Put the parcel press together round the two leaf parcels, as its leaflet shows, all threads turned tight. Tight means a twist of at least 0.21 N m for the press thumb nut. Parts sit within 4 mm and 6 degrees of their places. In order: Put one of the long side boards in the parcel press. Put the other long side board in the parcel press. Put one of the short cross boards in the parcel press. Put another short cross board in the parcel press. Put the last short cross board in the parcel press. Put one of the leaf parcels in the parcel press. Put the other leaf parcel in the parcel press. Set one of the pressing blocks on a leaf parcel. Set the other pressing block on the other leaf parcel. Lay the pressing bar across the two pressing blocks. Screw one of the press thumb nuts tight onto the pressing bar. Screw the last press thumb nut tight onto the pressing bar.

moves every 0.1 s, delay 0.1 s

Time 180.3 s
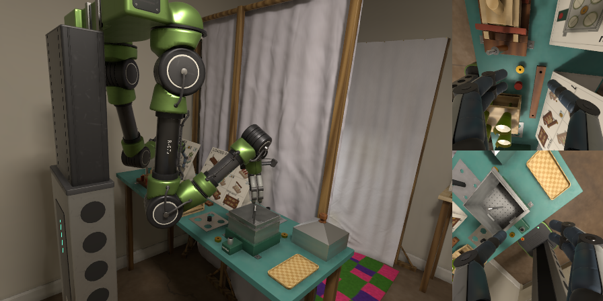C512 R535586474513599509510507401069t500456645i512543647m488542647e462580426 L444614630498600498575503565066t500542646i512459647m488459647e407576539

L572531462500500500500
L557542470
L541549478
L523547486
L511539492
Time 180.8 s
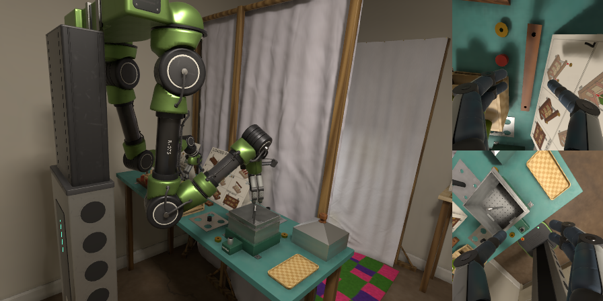C512 R535586474513599509510508401069t500456645i512543647m488542647e462580426 L466630618497600497575504566066t500542646i512459647m488459647e411577533

L503525497
hold
L500504499
hold
hold
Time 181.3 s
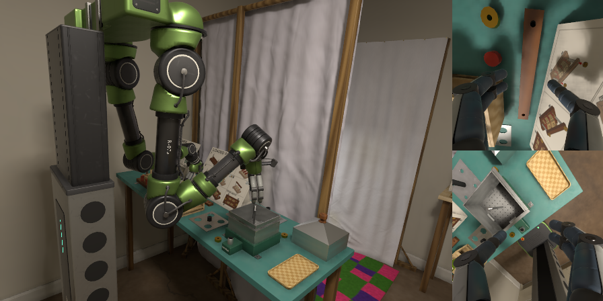C512 R535586474513599509510508401069t500456645i512543647m488542647e462580426 L467637617498600498575503566066t500542646i512459647m488459647e411577533

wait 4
L499500500
hold
hold
L499499500
hold
hold
hold
L499508498t500492500i500508500m500508500
L499518497500501500500t500488500i500512500m500512500
L499526497t500488500i500512500m500512500
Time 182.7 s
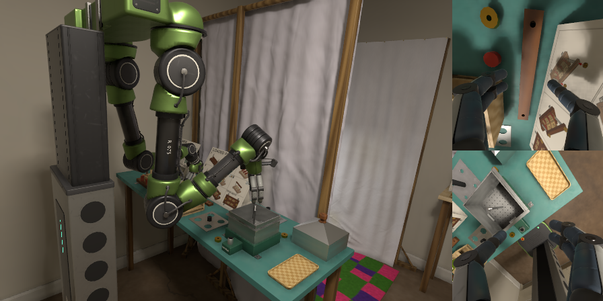C512 R535586474513599509510508401069t500456645i512543647m488542647e462580426 L467638617498600498576503565060t500539646i512462647m488462647e411577533

L499528498t500488500i500512500m500512500
L499525499t500487500i500513500m500512500
L499521499t500497499i500503499m500502499
L499513499t500489497i500508498m500508498
L499507499t500499500i500501500m500505500
